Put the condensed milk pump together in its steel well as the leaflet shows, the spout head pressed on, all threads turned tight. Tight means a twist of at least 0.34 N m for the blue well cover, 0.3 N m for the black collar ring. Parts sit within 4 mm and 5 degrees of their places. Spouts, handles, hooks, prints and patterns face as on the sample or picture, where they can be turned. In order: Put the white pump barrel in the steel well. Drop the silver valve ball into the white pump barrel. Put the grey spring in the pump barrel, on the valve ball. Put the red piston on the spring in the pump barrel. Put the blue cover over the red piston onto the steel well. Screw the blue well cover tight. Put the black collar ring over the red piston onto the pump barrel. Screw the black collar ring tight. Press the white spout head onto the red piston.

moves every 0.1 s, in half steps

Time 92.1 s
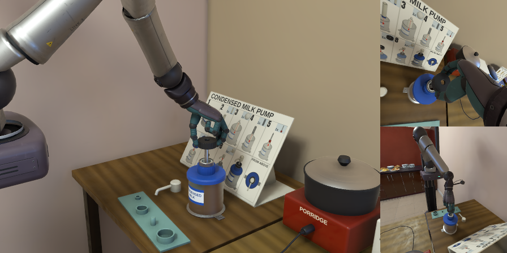C519 R512605522500600500598500520048t515515624i524579625m506579625r490543556l478542551e464488458

R498528499e518522503
R498524499
R500524497
R497528498
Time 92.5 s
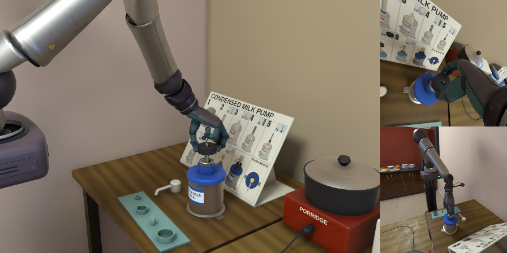C519 R512610522500600500598500520048t515515624i524579625m506579625r490543556l478542551e467491458

R497534498
R497536498
R497534498
R498526499
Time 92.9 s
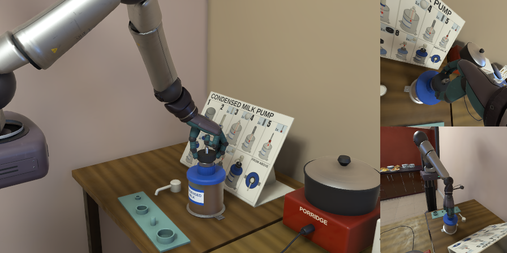C519 R512615522500600500598500520048t515515624i524579625m506579625r490543556l478542551e469495460

R498520499
R498512499
hold
hold
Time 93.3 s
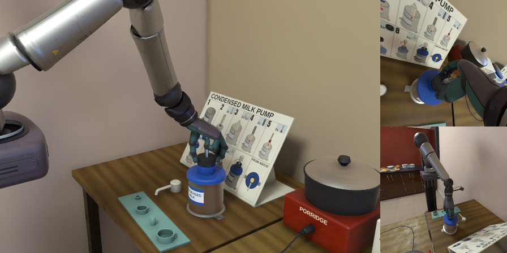C519 R512618522500600500598500520048t515515624i524578625m506579625r490543556l478542551e470497461

hold
R500502497500542500500
R500500497500584500500
R500500497500620500500e501540568
